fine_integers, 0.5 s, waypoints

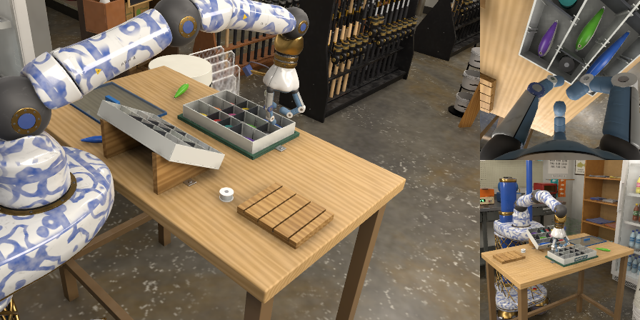R 668 -85 77, -12 1 -99, 99 0 -12, 9, tips 0 0 146, 16 10 108, -16 9 109. Base. Camera -218 -768 647, 63 56 -53, 69 -72 6
66799,-8527,7677,-21542,-21562,1151,936,0,-23,14649,1645,953,10834,-1648,905,10864,0,0,0

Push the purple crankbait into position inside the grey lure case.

64689,-6621,7613,-17024,-25151,3099,945,0,-42,14721,1692,998,10811,-1658,907,10856,3,-7,-1
